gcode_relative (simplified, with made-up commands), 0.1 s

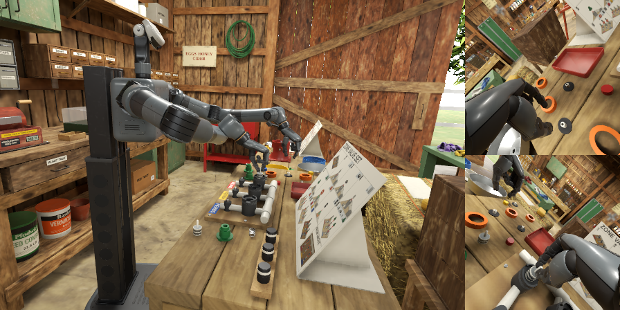R 553 -106 106, 14 -3 -99, 99 -2 14, 0, tips 16 39 123, 24 55 125, 6 44 66, -13 41 60. L 734 129 112, 0 1 -100, -82 57 0, 17, tips 16 -23 124, 26 -69 125, 6 -44 75, -13 -40 67. Base. Camera 412 -1170 431, 2 97 -25, 100 -1 4

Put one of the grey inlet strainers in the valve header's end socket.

T1 G91 G1 X-0.1 Y0.1 Z-1.7
T2 G91 G1 X0.0 Y0.0 Z0.0 A0.0 B0.0 C0.0 S17.6
